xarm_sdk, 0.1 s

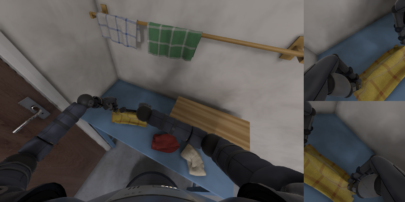R 505 73 88, 1 16 -99, 100 -7 0, 0, tips 15 39 125, 21 51 126, 4 49 126, -12 47 122, -28 49 110. L 544 238 87, -6 -14 -99, -91 41 0, 0, tips 15 -39 125, 22 -47 125, 4 -49 126, -13 -47 122, -28 -49 109. Base. Head 0 52. Camera 126 0 719, 61 0 -79, 0 -100 0
right.set_servo_cartesian([505.1, 72.7, 88.1, -179.9, -9.1, 86.2])
right.set_gripper_position(0)
right.move_thumb(15.3, 39.0, 125.2)
right.move_index(21.1, 51.4, 125.9)
right.move_middle(4.3, 49.2, 125.5)
right.move_ring(-12.4, 47.4, 121.9)
right.move_little(-27.9, 49.1, 109.6)
left.set_servo_cartesian([544.0, 237.6, 87.1, 179.9, -8.7, -114.0])
left.set_gripper_position(0)
left.move_thumb(15.2, -39.4, 124.8)
left.move_index(21.8, -47.0, 124.6)
left.move_middle(3.9, -48.8, 126.3)
left.move_ring(-13.0, -47.2, 121.9)
left.move_little(-27.5, -48.7, 109.2)
base.move(0.0, 0.0, 0.0)
head.move(0.0, 52.1)

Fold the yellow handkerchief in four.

right.set_servo_cartesian([493.8, 74.8, 92.9, -178.4, -9.0, 86.0])
right.move_thumb(16.9, 57.2, 118.6)
right.move_index(20.1, 41.6, 122.1)
right.move_middle(4.7, 45.0, 123.7)
right.move_ring(-12.4, 48.1, 121.9)
right.move_little(-27.8, 49.1, 109.6)
left.set_servo_cartesian([531.7, 240.8, 91.0, 178.3, -8.9, -113.2])
left.move_thumb(16.7, -56.2, 118.6)
left.move_index(20.2, -39.2, 121.6)
left.move_middle(4.7, -43.2, 123.4)
left.move_ring(-13.0, -47.7, 121.9)
